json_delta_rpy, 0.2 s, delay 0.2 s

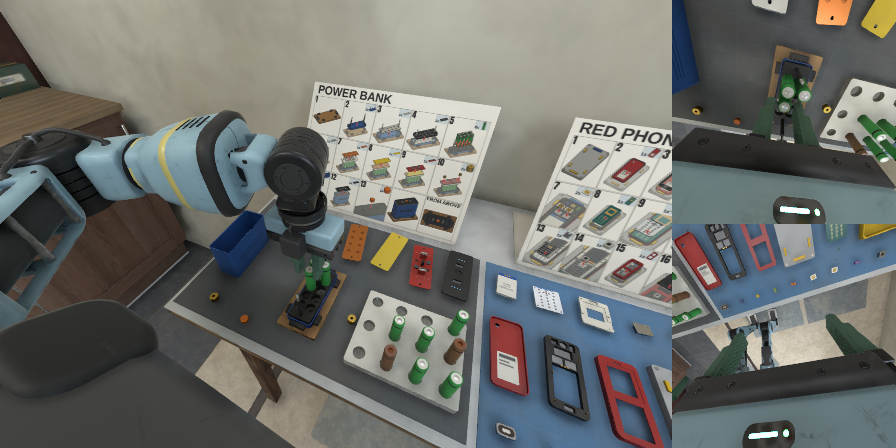R 371 -313 229, 0 0 -100, 0 -100 0, 110. L 442 221 82, 0 1 -100, 7 -100 -1, 25. Base. Head 28 43. Camera 203 39 466, 64 34 -68, 47 -88 0

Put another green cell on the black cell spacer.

{"left": {"position": {"x": 0.0, "y": 0.0, "z": 16.1}}}
